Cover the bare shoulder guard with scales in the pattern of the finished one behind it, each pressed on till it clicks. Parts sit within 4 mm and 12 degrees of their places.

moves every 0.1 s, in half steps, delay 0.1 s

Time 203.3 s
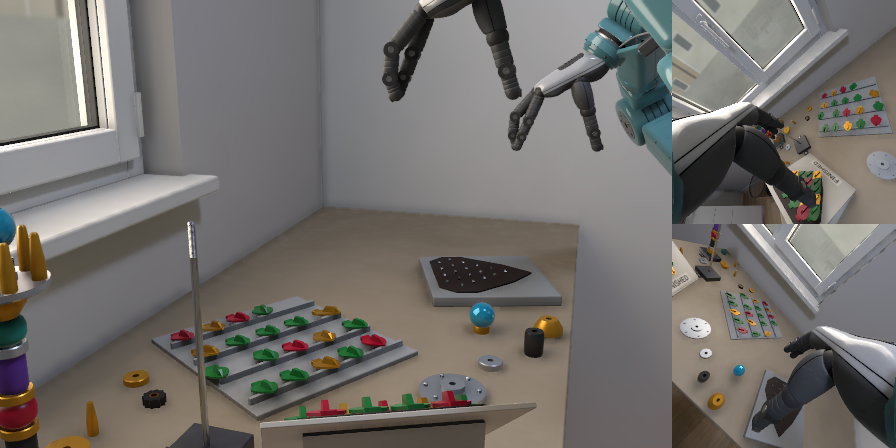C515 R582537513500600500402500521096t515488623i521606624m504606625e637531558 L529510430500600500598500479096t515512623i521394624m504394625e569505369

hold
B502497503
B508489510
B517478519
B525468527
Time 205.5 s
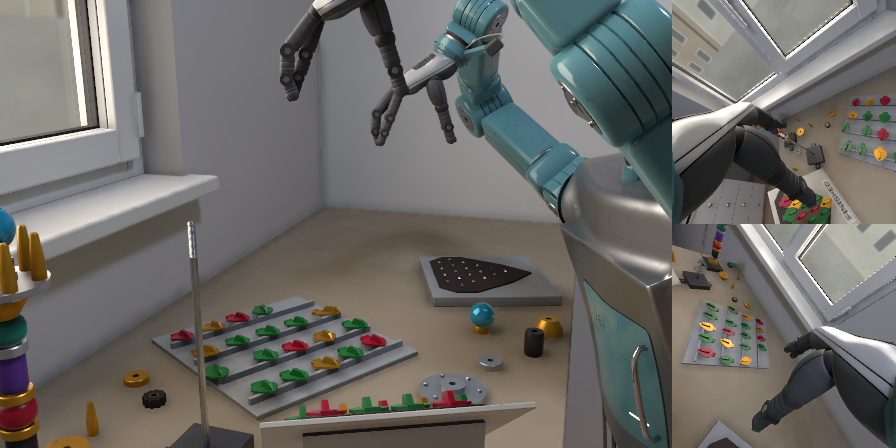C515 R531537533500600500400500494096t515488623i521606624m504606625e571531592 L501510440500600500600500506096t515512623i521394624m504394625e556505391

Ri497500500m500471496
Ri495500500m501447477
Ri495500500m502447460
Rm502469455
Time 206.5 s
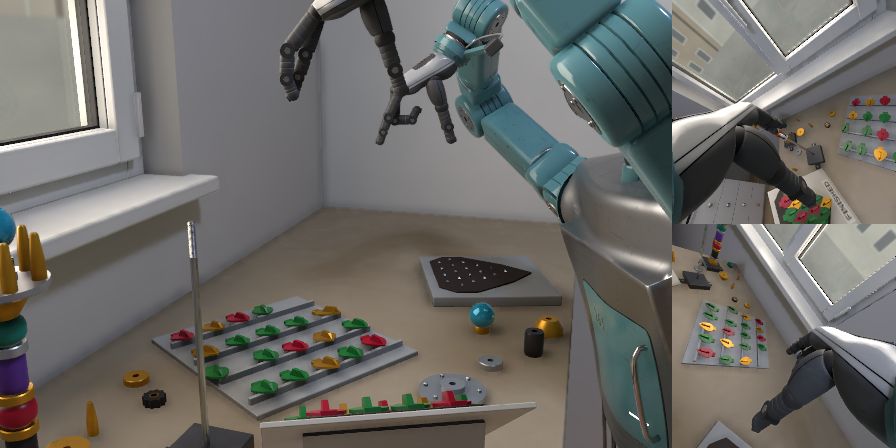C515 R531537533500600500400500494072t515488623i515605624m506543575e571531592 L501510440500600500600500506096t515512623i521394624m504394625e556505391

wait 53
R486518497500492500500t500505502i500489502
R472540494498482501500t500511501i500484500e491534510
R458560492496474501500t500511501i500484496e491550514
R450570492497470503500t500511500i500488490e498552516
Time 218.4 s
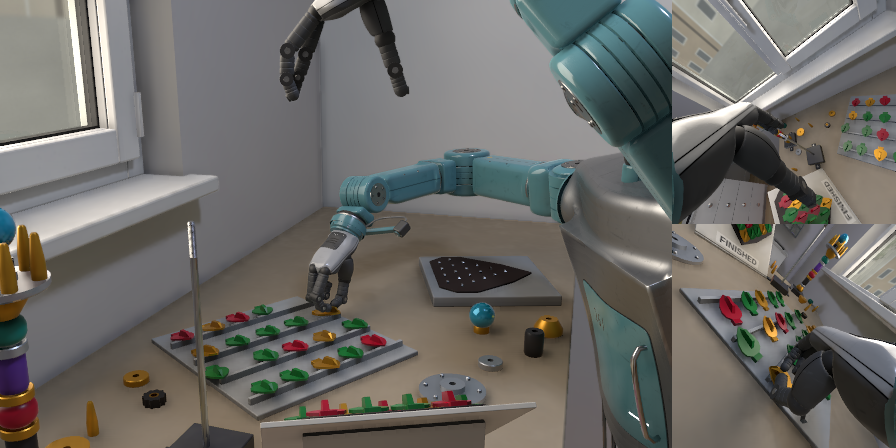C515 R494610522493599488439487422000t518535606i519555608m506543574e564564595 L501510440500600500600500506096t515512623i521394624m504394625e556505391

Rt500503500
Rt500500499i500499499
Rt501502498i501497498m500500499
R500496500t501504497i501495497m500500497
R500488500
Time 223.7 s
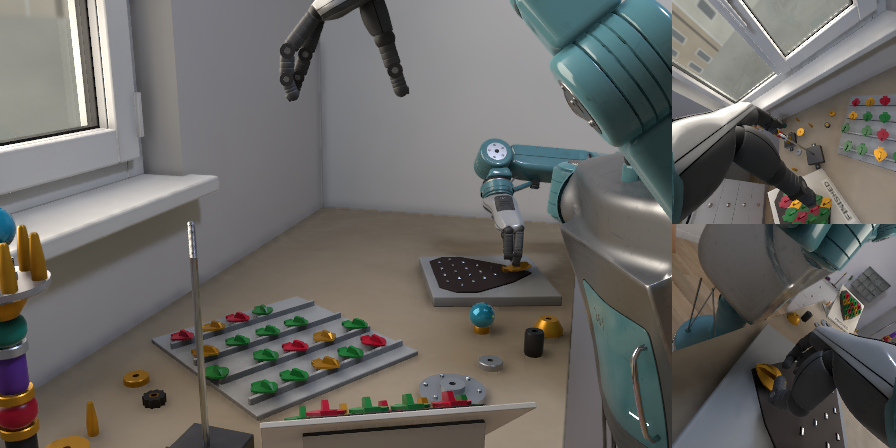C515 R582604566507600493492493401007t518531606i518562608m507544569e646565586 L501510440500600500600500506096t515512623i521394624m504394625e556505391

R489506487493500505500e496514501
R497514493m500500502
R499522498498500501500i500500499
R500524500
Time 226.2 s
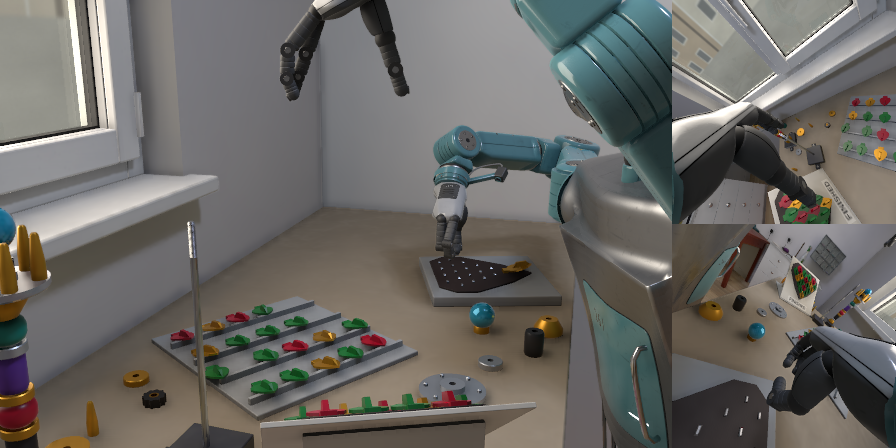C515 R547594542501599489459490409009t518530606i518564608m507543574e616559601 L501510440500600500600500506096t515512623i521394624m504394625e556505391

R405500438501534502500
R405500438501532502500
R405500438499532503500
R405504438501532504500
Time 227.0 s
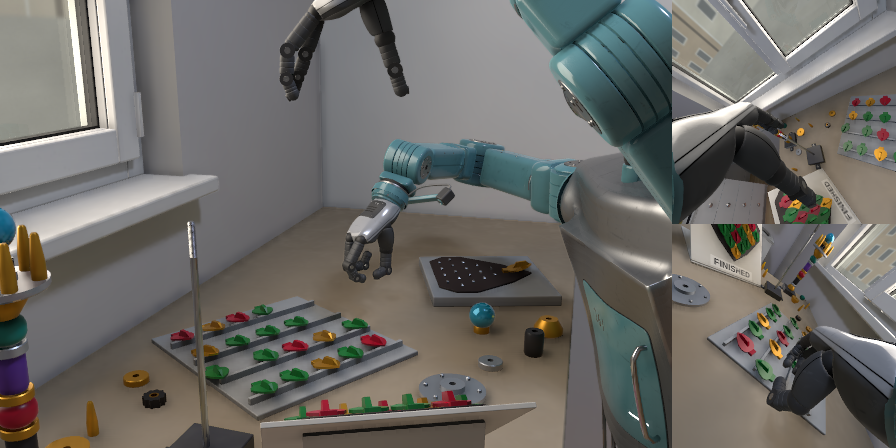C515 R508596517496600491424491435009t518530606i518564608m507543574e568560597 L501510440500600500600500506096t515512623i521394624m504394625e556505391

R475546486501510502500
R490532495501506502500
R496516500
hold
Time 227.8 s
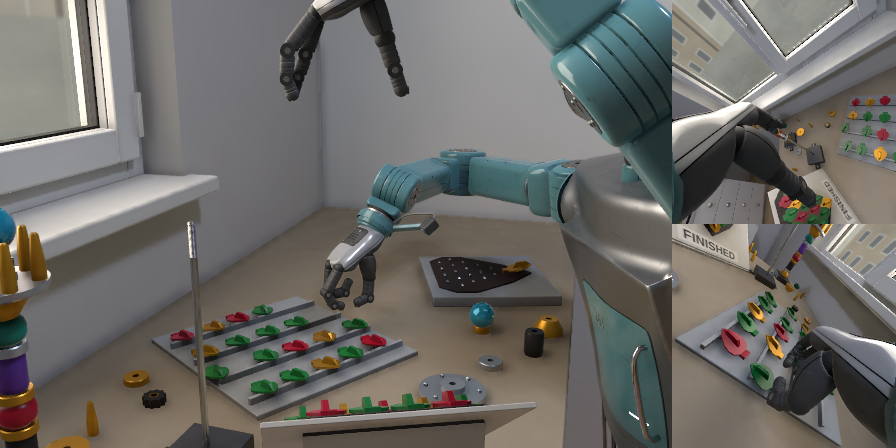C515 R502605513495599492419491442009t518530606i518564608m507543574e562563594 L501510440500600500600500506096t515512623i521394624m504394625e556505391

R517522478498500501500t500502500i500495500
R513516484t500503500i501495500
R507510491t500503500i501495500
R502506495t500503500i501495500
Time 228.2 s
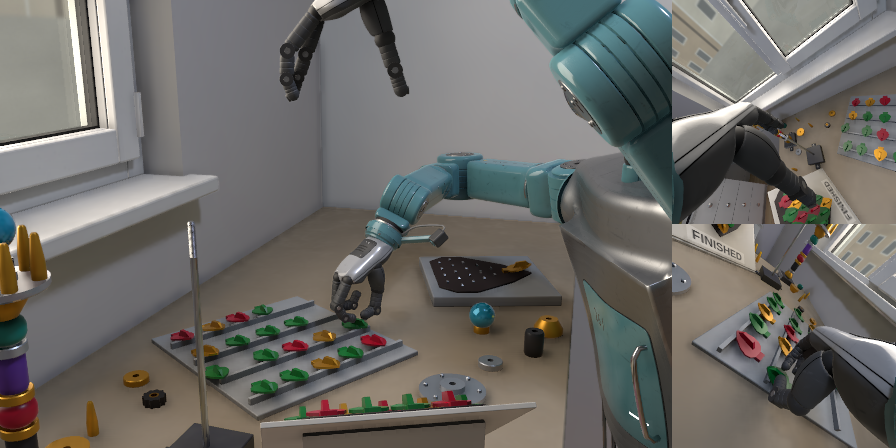C515 R505609509494599491419490442003t518533606i519558608m507543574e561565593 L501510440500600500600500506096t515512623i521394624m504394625e556505391

Rt500503500i500495500
Rt500503500i500496500
Rt500503500i500497500
Rt500500499i500499499
Rt501502498i501497498m500500498
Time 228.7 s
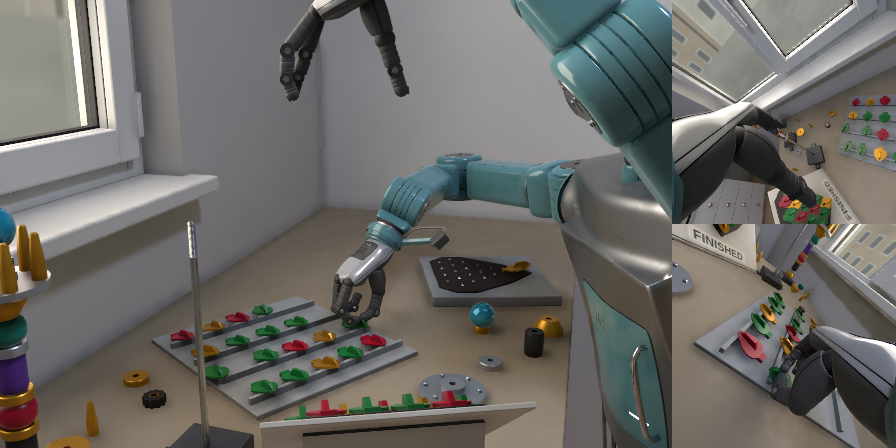C515 R505610508494599491419490442000t518536607i519553608m507543574e560566593 L501510440500600500600500506096t515512623i521394624m504394625e556505391

R501496502t500504497i501495496m500500497
R500488500i501495497m500500497
R503472501500498500500t500506497i501494497m500500497
R506456504499494498500m500500497
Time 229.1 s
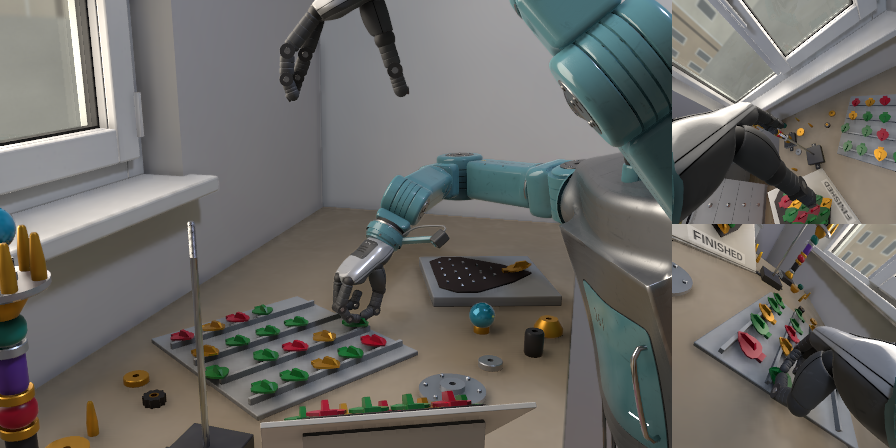C515 R505609509495599491419490442000t518536606i519552608m507544571e560565593 L501510440500600500600500506096t515512623i521394624m504394625e556505391

R519444516499490498500m500500497
R539442534501486497500m500500497
R558452551501482497500
R573470562499476498500m500500497
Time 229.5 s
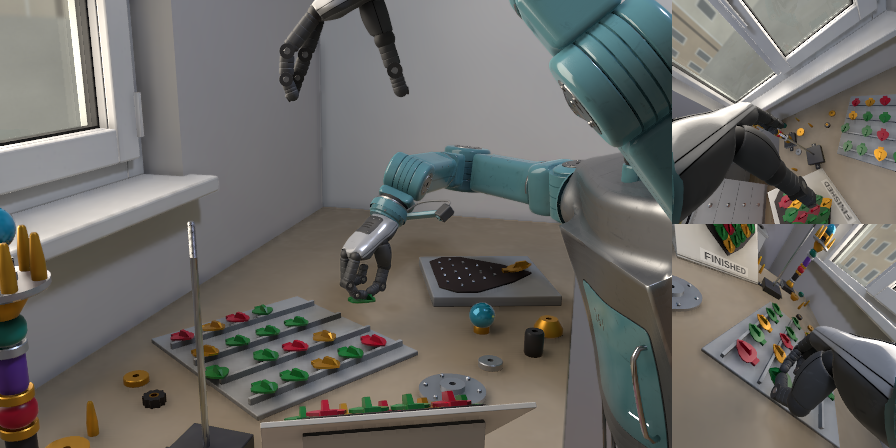C515 R510598512496599491423491437000t518536606i519552608m507544568e565561596 L501510440500600500600500506096t515512623i521394624m504394625e556505391

R580486568499474498500
R583496571501472497500m500500497
R585500570500470496500
R585502570500470496500e617496504
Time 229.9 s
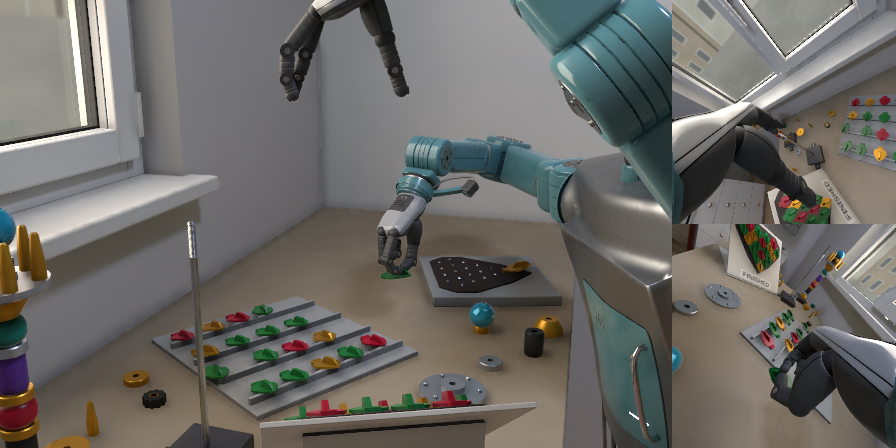C515 R526594526499600490435492424000t518536606i519552608m507544565e588559603 L501510440500600500600500506096t515512623i521394624m504394625e556505391

R583502571500470496500m500501499e610506496
R583500571500468496500e601508489
R583500571500468496500
R585502570500470496500
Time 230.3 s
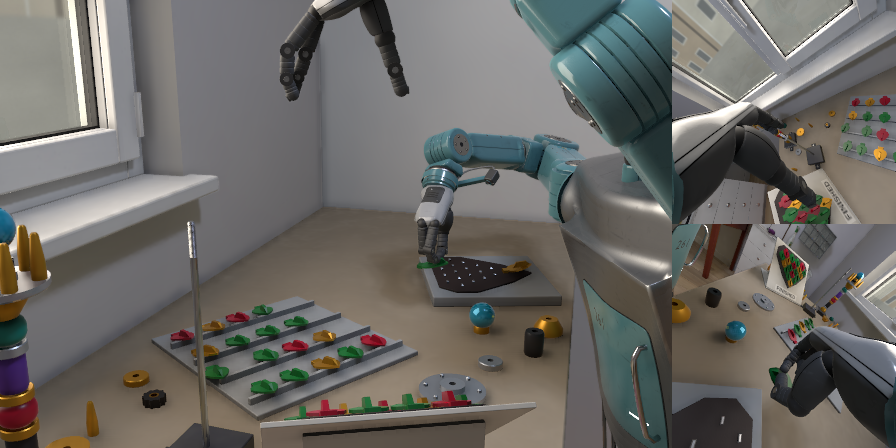C515 R543594540503600491453493412000t518536606i519552608m507544563e612559602 L501510440500600500600500506096t515512623i521394624m504394625e556505391

R584502573502470495500
R584500573502470495500
R584502573502472495500e560512473
R586504572500474496500e561516470
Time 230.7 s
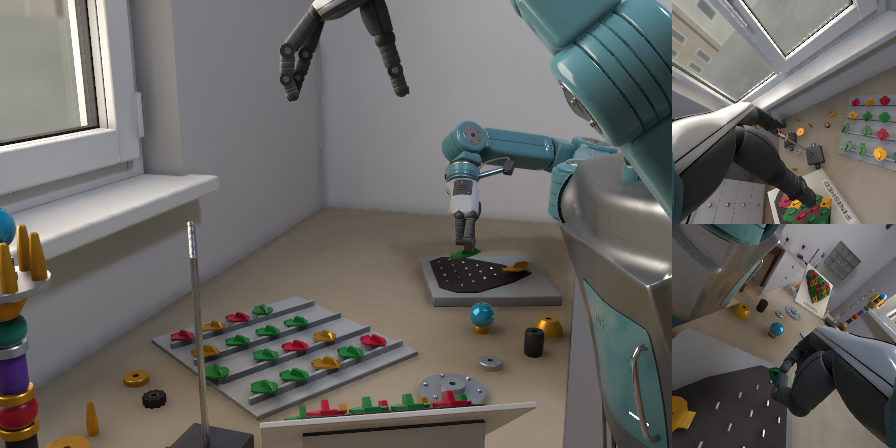C515 R561594555506599492473494404000t518536606i519552608m507545563e629560597 L501510440500600500600500506096t515512623i521394624m504394625e556505391

R580508568500478496500e553512471
R570512559502482495500e546506474
R551520544503488497500e529506480
R529528525503494497500
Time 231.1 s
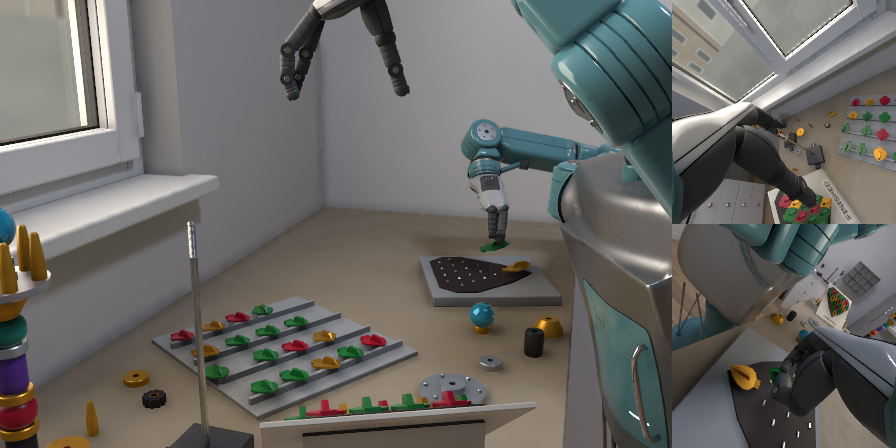C515 R577595568509599493488494401000t518536606i519552608m507545563e640563591 L501510440500600500600500506096t515512623i521394624m504394625e556505391

R512526510501496497500
R503514503
hold
hold
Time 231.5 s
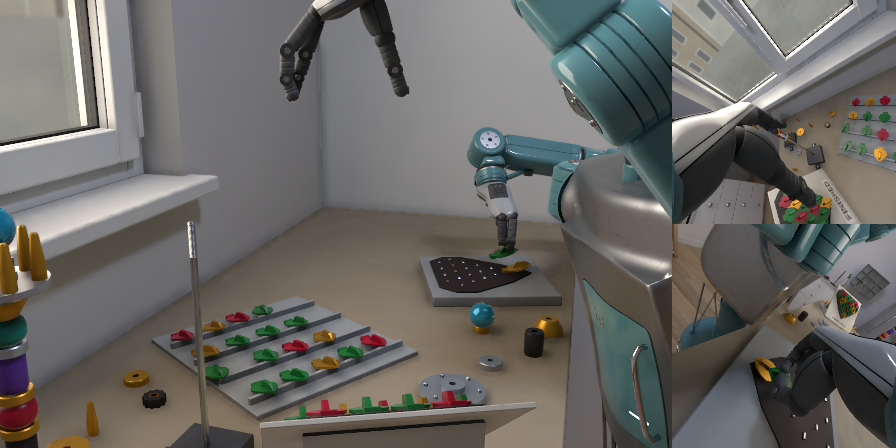C515 R581599572510599494491495401000t518536606i519552608m507545563e643564589 L501510440500600500600500506096t515512623i521394624m504394625e556505391

R497510499500500496500
R497518497497500493500
R497520499
R498516501
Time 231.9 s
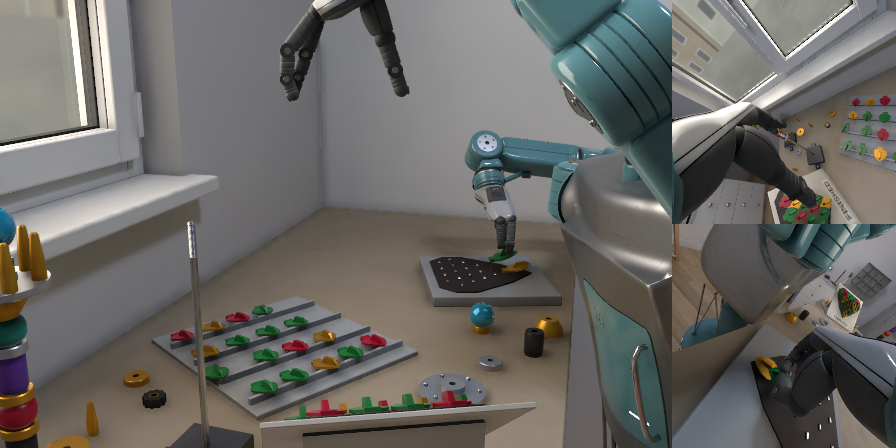C515 R581601571513599493491494401000t518536606i519552608m507545563e642564590 L501510440500600500600500506096t515512623i521394624m504394625e556505391

R500512500
R500510500
R500508500
R500506500
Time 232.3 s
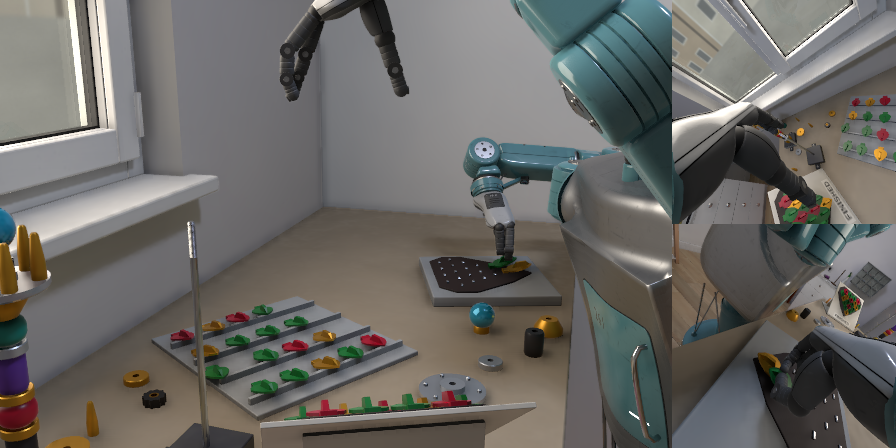C515 R581604571514599493491494401000t518536606i519552608m507545563e641564590 L501510440500600500600500506096t515512623i521394624m504394625e556505391

R502504499
hold
hold
hold
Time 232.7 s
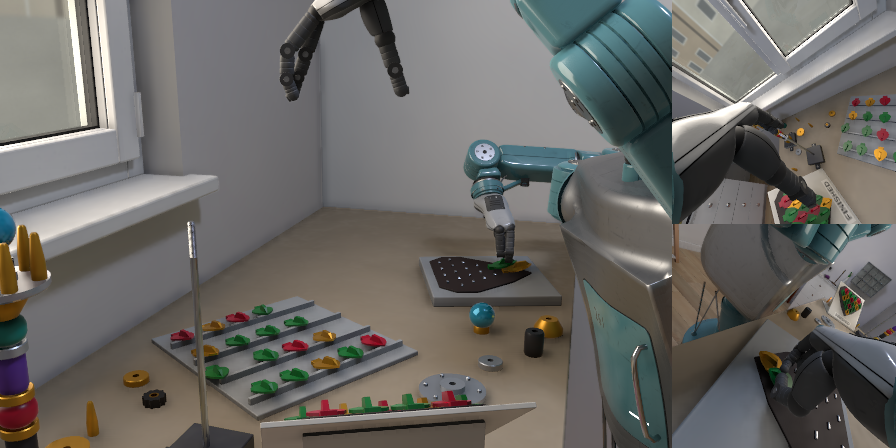C515 R581605571514599493491494401000t518536606i519552608m507545563e642564590 L501510440500600500600500506096t515512623i521394624m504394625e556505391

R500502500t501503499i501497498
Rt500499500i500499500
Ri500501500
Rt500498500i500502500
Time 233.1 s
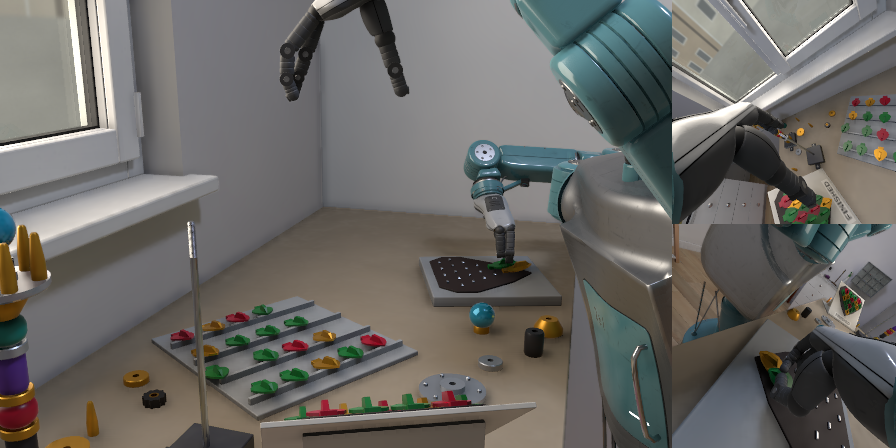C515 R581605571514599493491494401000t518535606i519552608m507545563e642564590 L501510440500600500600500506096t515512623i521394624m504394625e556505391

Rt500498500i500503500
R498498501t500497500i499503500
R490496502499500503500t500495500i499508500m500499504
R478494500498500505500t500498500i499507500m500498507
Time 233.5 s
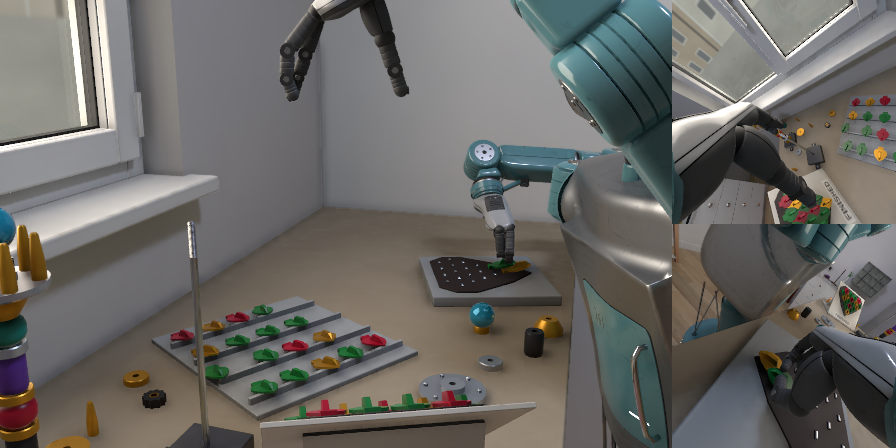C515 R581605571513599493491494401003t518532606i519556608m507545563e642564590 L501510440500600500600500506096t515512623i521394624m504394625e556505391

R467498491497500508500m499499509
R464502484497500510500t500502500
R474504482497500510500t500501500m500501504
R489506487497500508500
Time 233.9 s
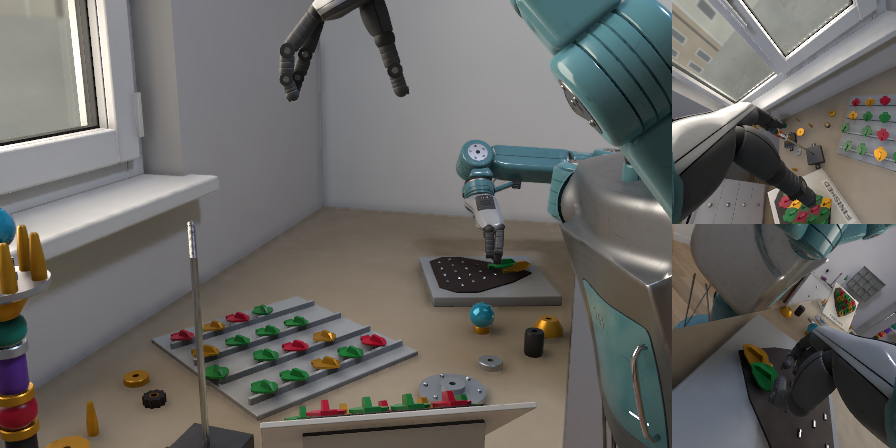C515 R574605569508599491492491401006t518531606i518562608m506543572e638564592 L501510440500600500600500506096t515512623i521394624m504394625e556505391

R497514493496500506500m500500502e507512495
R499520498e505512496
R500524500e501508497
R501526502e504502499
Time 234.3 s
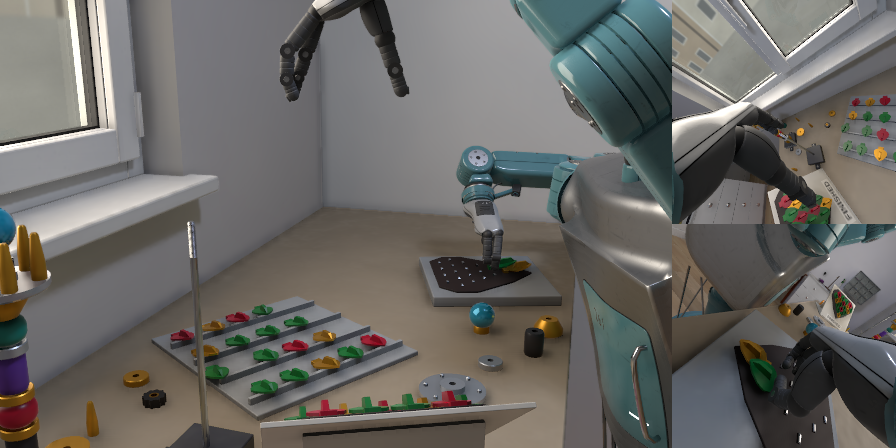C515 R573607568505599489492489401005t518532605i518562608m506543574e638566592 L501510440500600500600500506096t515512623i521394624m504394625e556505391

R500528500e502504499
R499530498t500498505
Rt500496507
Rt499495508
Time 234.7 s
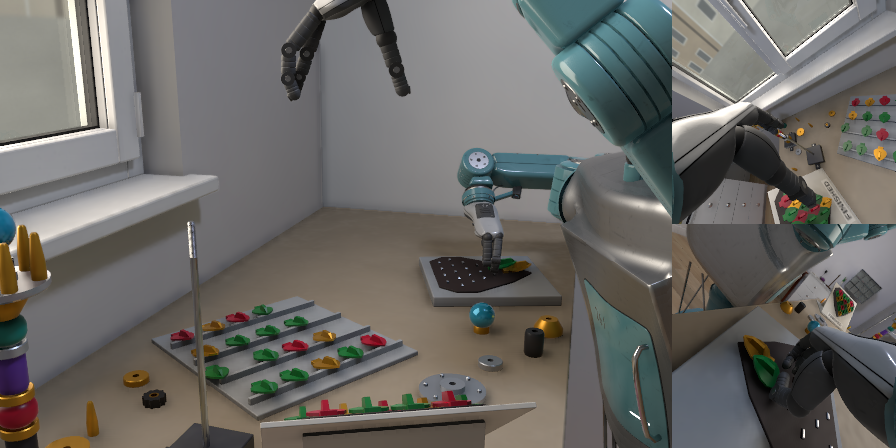C515 R573609569504599490492490401003t518535601i518562608m506543574e639566592 L502510440500600500600500506096t515512623i521394624m504394625e556505391

R500526496t499494509
Rt499493510
hold
R500512496t498489511i499502500
R499488496t498488511i500502500
R492460490497502499500t498487510
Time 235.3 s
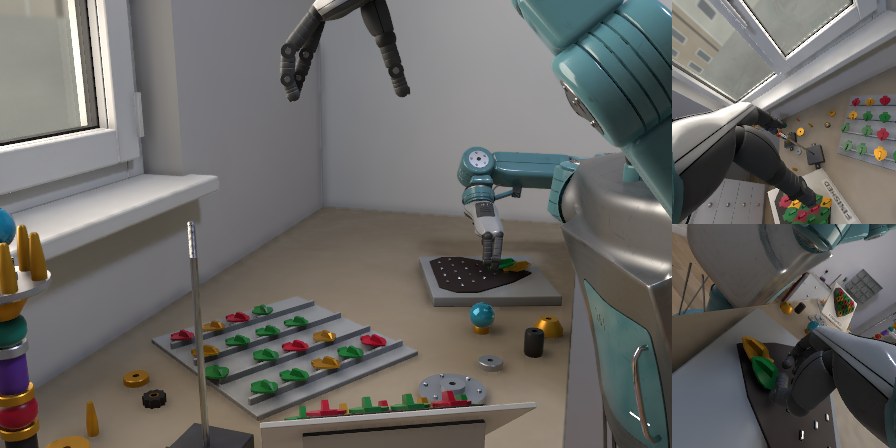C515 R573608568504599490492490401005t518533605i518563608m506543574e639566592 L501511439500600500600500506096t515512623i521394624m504394625e556505391

R478434483497508499500
R467432470500510500500t501501498
R460460462500512500500t501506494e464496518
R456482459498512501500t501507494
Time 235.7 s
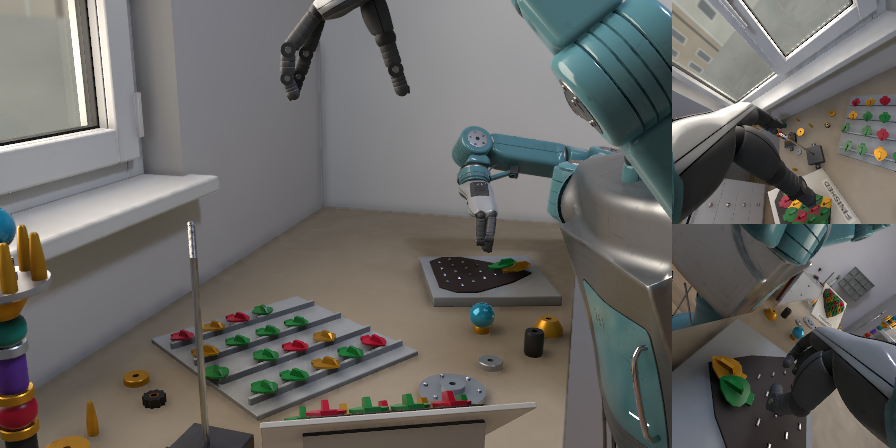C515 R568596564504599490487490401014t517524611i518564608m506543574e635564594 L501510440500600500600500506096t515512623i521394624m504394625e557505391

R455490462498512501500
R456492459500512500500
R456496459500512500500
R458500458500514500500
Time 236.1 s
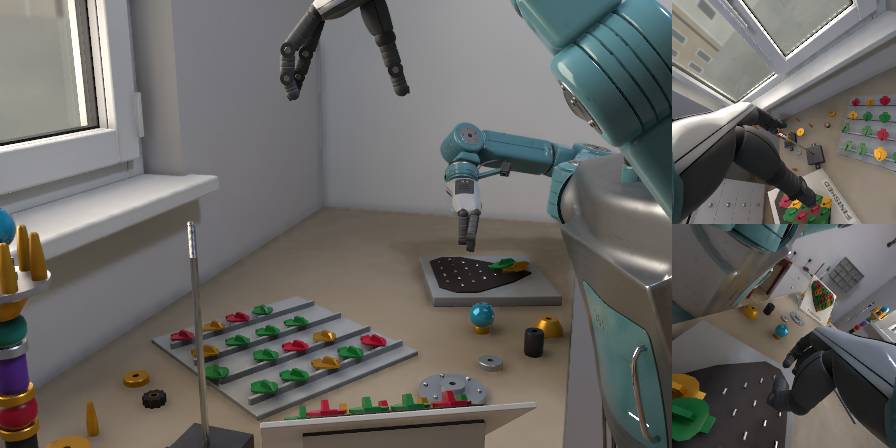C515 R559594555504599489478490403009t517530607i518564608m506543574e628563597 L501510440500600500600500506096t515512623i521394624m504394625e556505391

R456500459500514500500
R458500458501514502500
R458500458499514503500
R460502458499516503500
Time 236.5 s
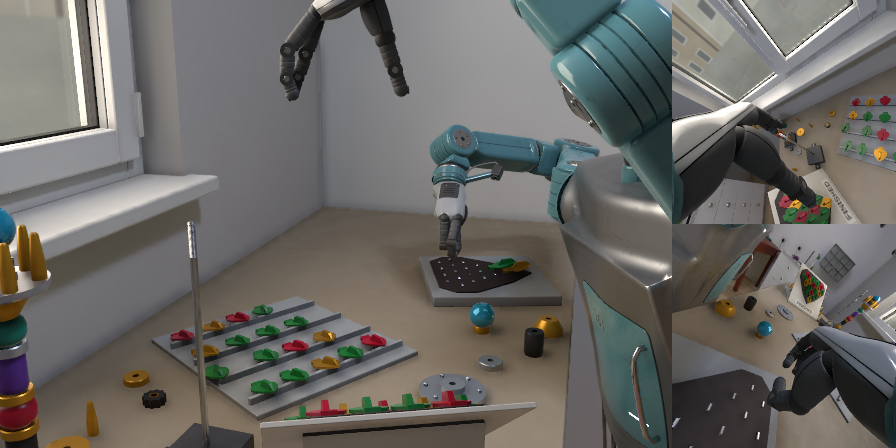C515 R550594547502599489468491406009t517530607i518564608m506543574e619561600 L501510440500600500600500506096t515512623i521394624m504394625e556505391

R458502458500516500500
R448500449500520500500
R435500433500526500500
R426500419501530502500
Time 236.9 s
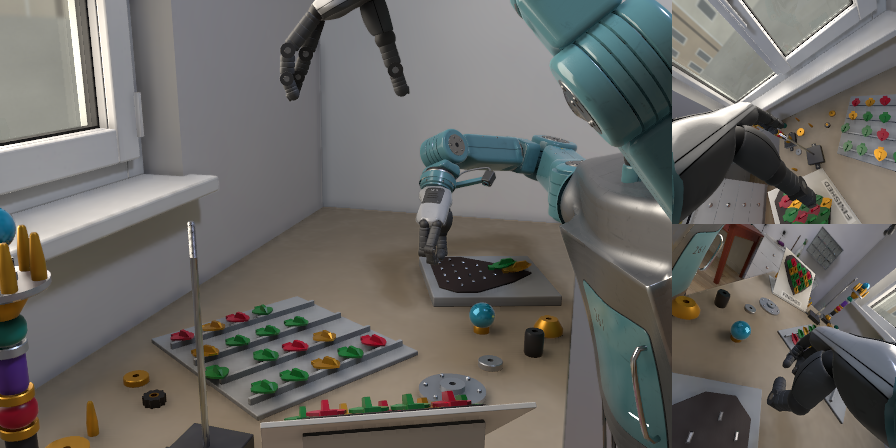C515 R540594537501599489456491411009t517530607i518564608m506543574e608559603 L501510440500600500600500506096t515512623i521394624m504394625e556505391

R424502414501532502500
R425500411501532502500
R424500409501532502500e364498471
R427500410501532502500
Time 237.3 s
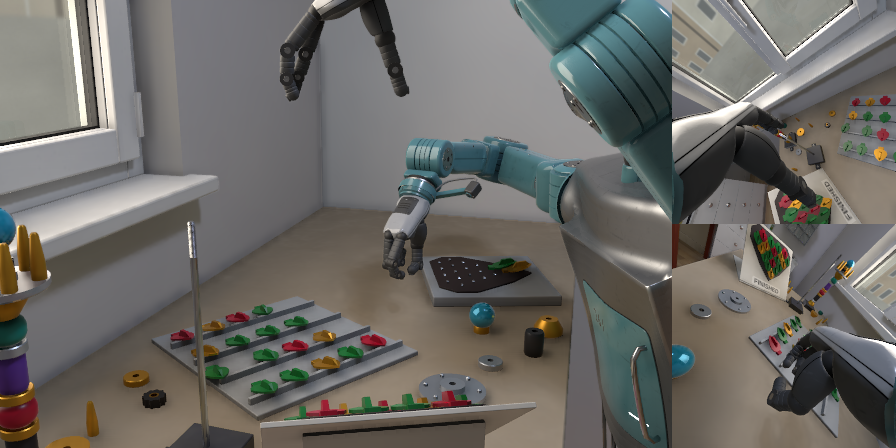C515 R524594519499600490437492423009t517530607i518564608m506543574e583559602 L501510440500600500600500506096t515512623i521394624m504394625e556505391

R428500412501530502500
R429504411501530502500
R431510411501528502500
R439522419501524502500
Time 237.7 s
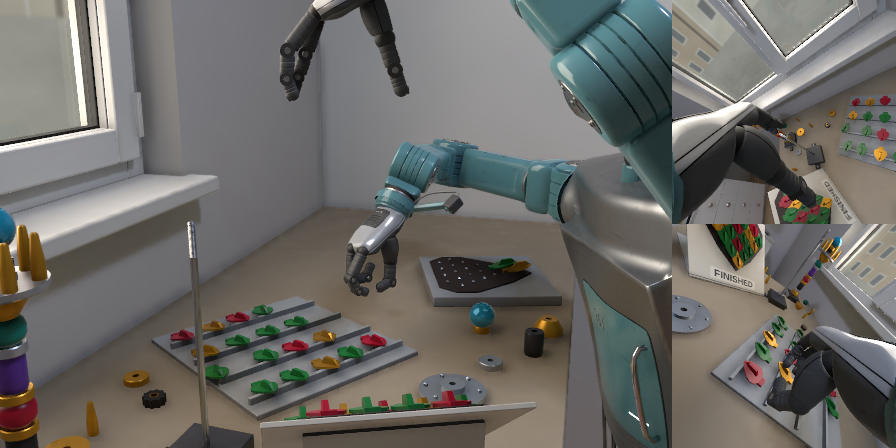C515 R509595500497600491422492437009t517530607i518564608m506543574e556558590 L501510440500600500600500506096t515512623i521394624m504394625e556505391

R451540435501520502500
R466548457501516502500
R483546479501512502500
R493534494e491510488
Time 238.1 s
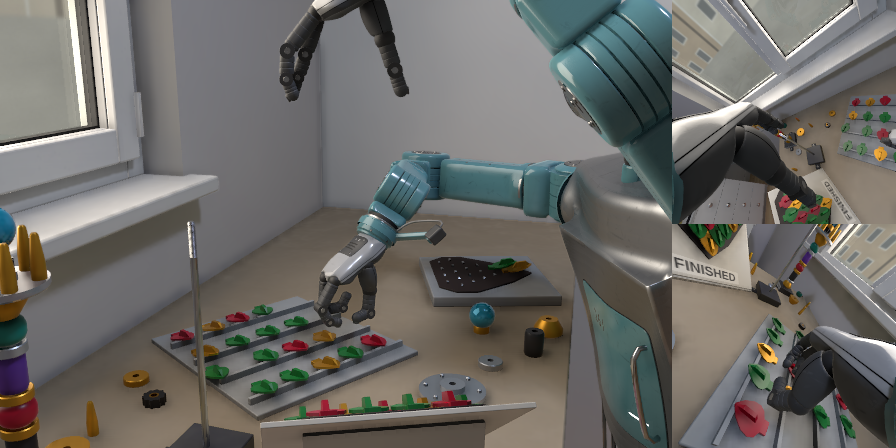C515 R500602487495600492415492448009t517530607i518564608m506543574e540562576 L501510440500600500600500506096t515512623i521394624m504394625e556505391

R497516499501502502500
hold
hold
hold
R507508491502504499500t500502500i500495500
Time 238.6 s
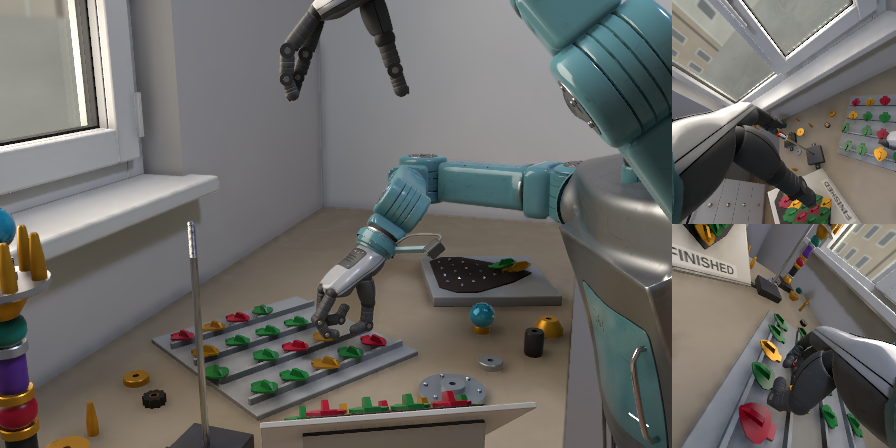C515 R500606487494600492414491449009t517530607i518564608m506543574e539563575 L501510440500600500600500506096t515512623i521394624m504394625e556505391

R514516480503508497500
R514520475503508497500t500502500i500494500
R510516481503506497500t500503500i501494500
R506512489t500503500i501494500
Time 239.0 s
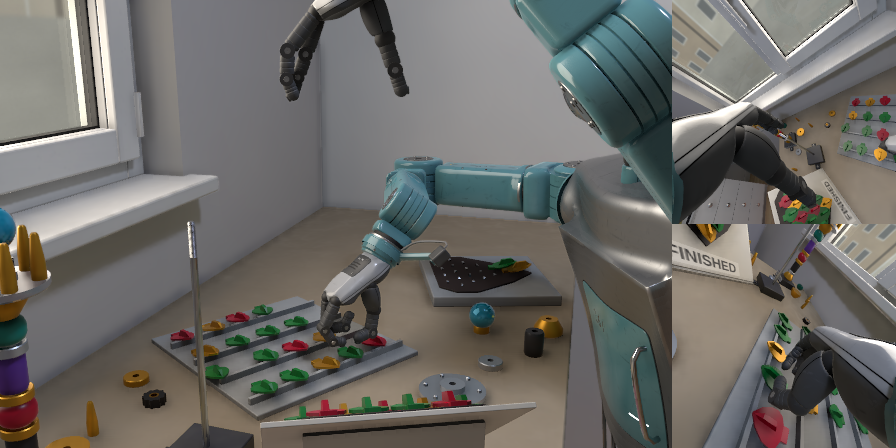C515 R502608484495600494412493453005t517532607i518559608m506543574e537564571 L501510440500600500600500506096t515512623i521394624m504394625e556505391

Rt500503500i501494500
R502502499t500503500i500495499
Rt500503500i500497499
Rt500499499
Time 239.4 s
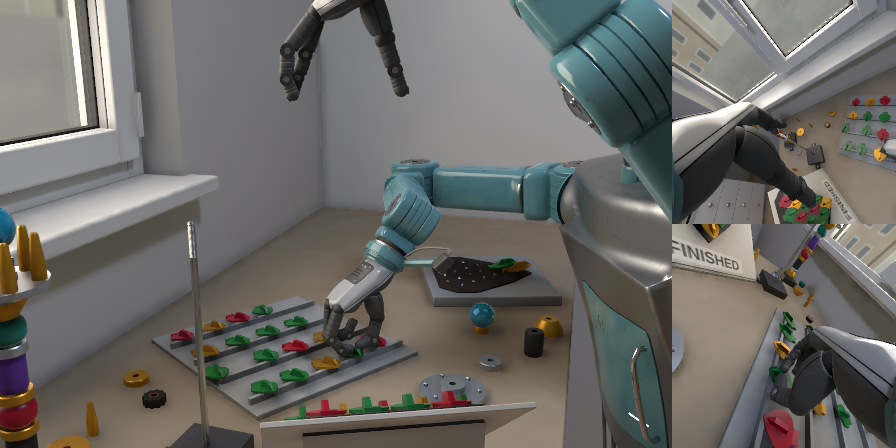C515 R503610482496600495411494454000t517535607i519553609m506543574e535565569 L501510440500600500600500506096t515512623i521394624m504394625e556505391

Rt501501498i501497498m500500499
Rt501503497i501495497m500500497
R500496500t501505497i501495496
R500488500t500506498i501494497m500500497
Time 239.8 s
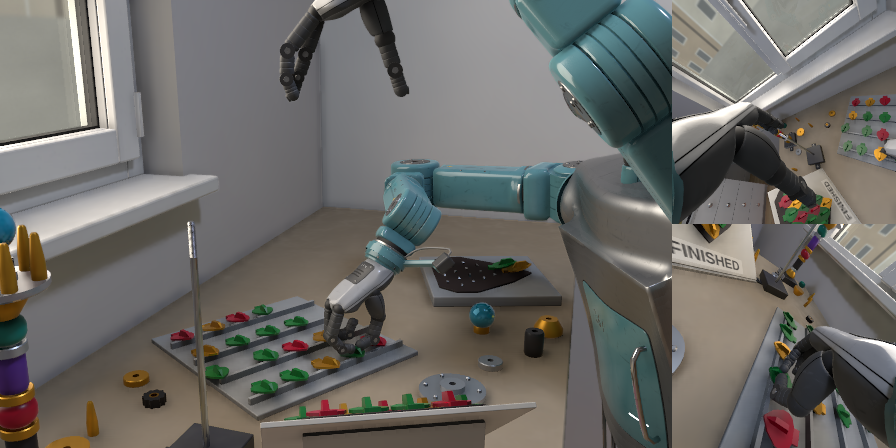C515 R503610482496600495411494454000t518535606i519552608m506543573e535565569 L501510440500600500600500506096t515512623i521394624m504394625e556505391

R501472502500498500500m500500497
R502454506500496500500m500500497
R510444522500490500500m500500497
R522442545499484498500
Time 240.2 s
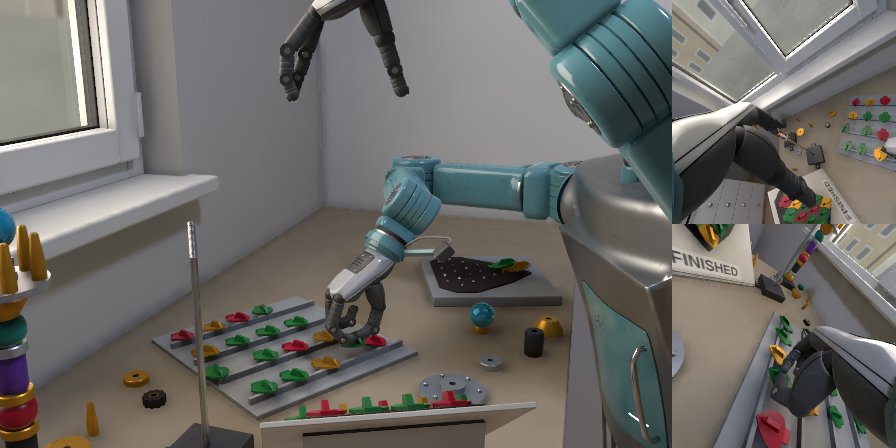C515 R503604483496600495412494453000t518535606i519552608m506543569e536562570 L501510440500600500600500506096t515512623i521394624m504394625e556505391

R533452569499480498500m500500497
R542470582499478498500e582488584
R551488588499474498500m500500497e600494586
R555496588499472496500
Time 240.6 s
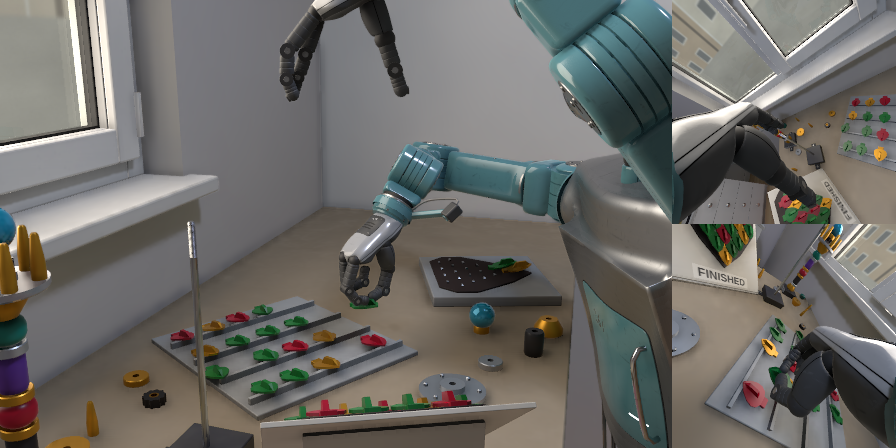C515 R509595496498600494419495441000t518535606i519552608m506543566e547558584 L501510440500600500600500506096t515512623i521394624m504394625e556505391

R562500588499470496500
R563502585499470496500m500501499
R567502584499468496500
R570502582499468496500
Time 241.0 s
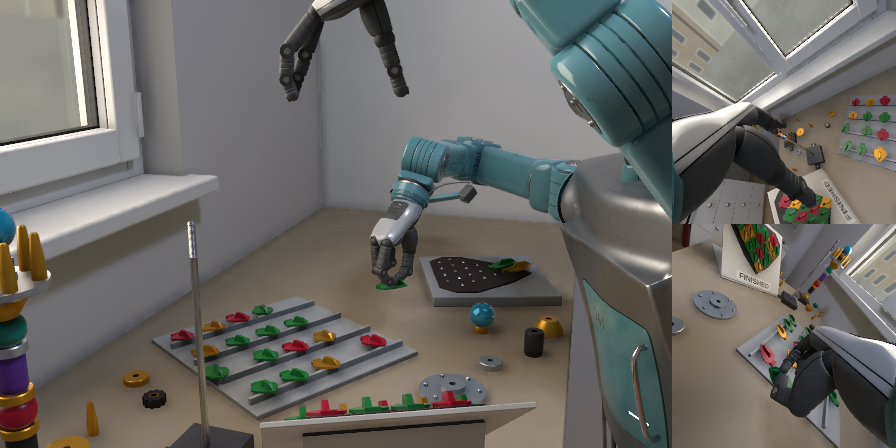C515 R522594514500600493433495426000t517535606i519552608m506544564e572559598 L501511440500600500600500506096t515512623i521394624m504394625e556505391

R574500581501468497500
R578500579501468497500
R583502577500468496500e613506499
R585502576498468494500e608510491
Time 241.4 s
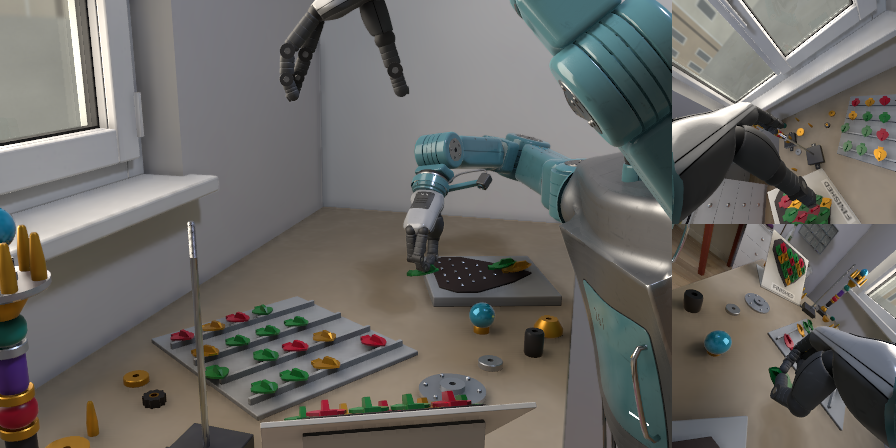C515 R537594530503600493451495413000t517535606i519552608m506544563e598558603 L501510440500600500600500506096t515512623i521394624m504394625e556505391

R579502566499472496500e590512484
R565500552500478496500
R554502541500482496500
R549502537500484496500
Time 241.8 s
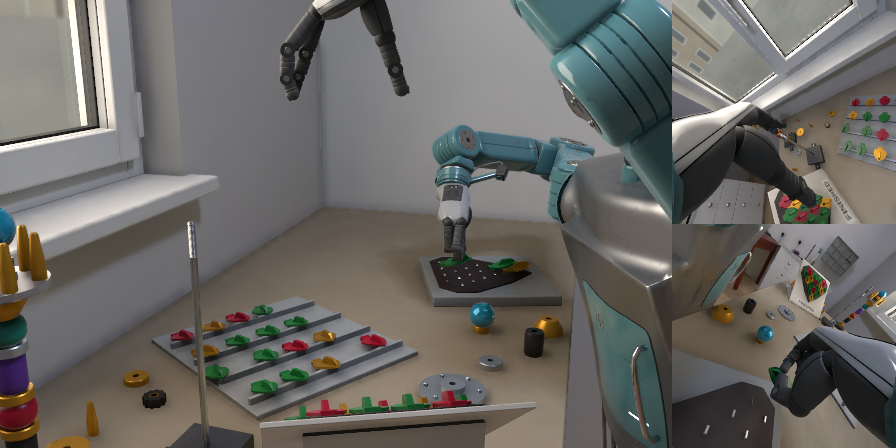C515 R553594544506600492469494405000t517535606i519552608m506544563e618561601 L501510440500600500600500506096t515512623i521394624m504394625e556505391

R548502535501486497500
R550502534501488497500
R550502534501488497500
R550502534501488497500
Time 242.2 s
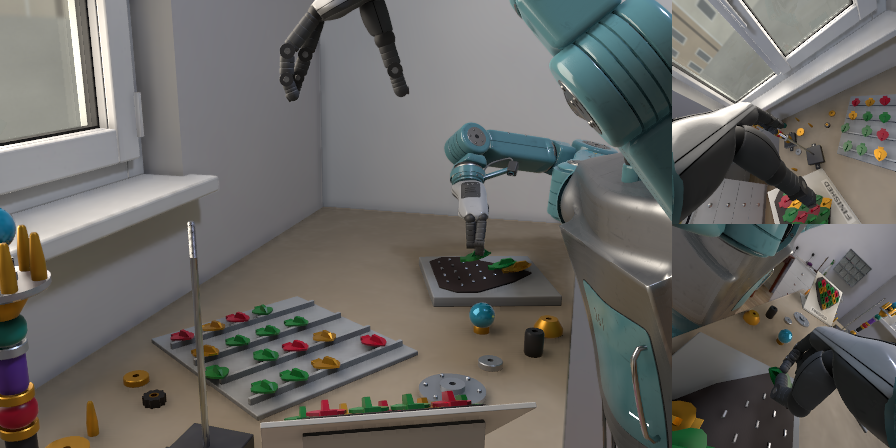C515 R564594551508599493479495402000t517535606i519552608m506544563e629562597 L501510440500600500600500506096t515512623i521394624m504394625e556505391

R557504536499488498500e546514474
R567510541499488498500e557518465
R560520535500488500500e549514466
R536528521e530508478
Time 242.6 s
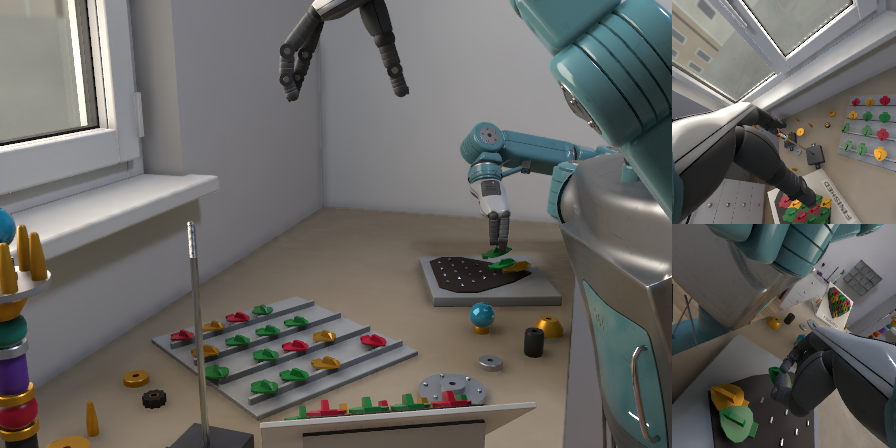C515 R576595559509599493487494401000t517535606i519552608m506544563e639564591 L501510440500600500600500506096t515512623i521394624m504394625e556505391

R514526508501496497500e514504492
hold
R500504500
hold
